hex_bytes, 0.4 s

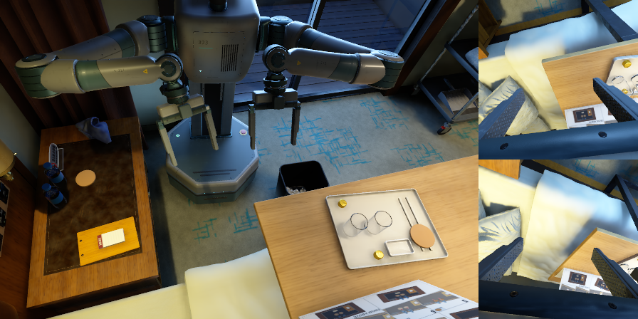R -66 781 538, 28 81 -51, 88 0 48, 124. L 179 781 592, 9 85 -52, 98 0 18, 124. Base. Camera 1769, 7 83 55, 100 -9 0

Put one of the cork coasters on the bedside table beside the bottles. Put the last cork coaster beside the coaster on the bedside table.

8017F18088008008000757FB7F380780080080007D9BC7BF941
